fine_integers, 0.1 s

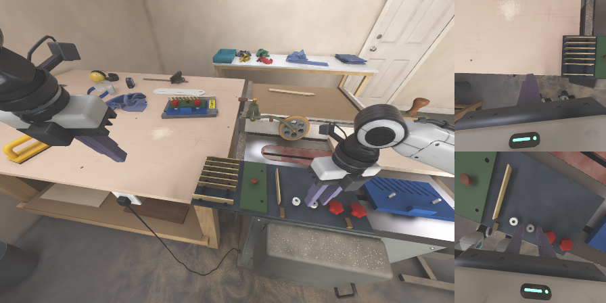R 372 -260 964, 0 0 -100, 11 -99 0, 34. L 408 260 1113, 31 0 -95, 0 -100 0, 0. Base. Head 0 44. Camera 152 0 1374, 72 0 -69, 0 -100 0
37194,-26029,96434,-31339,-1673,-10,3358,40794,25991,111336,30994,57,4915,0,0,0,0,-7,7672

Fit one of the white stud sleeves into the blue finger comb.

37190,-26030,95134,-31338,-1670,-54,3358,40782,26034,111330,30994,59,4918,36,-7,-5,0,9,7669
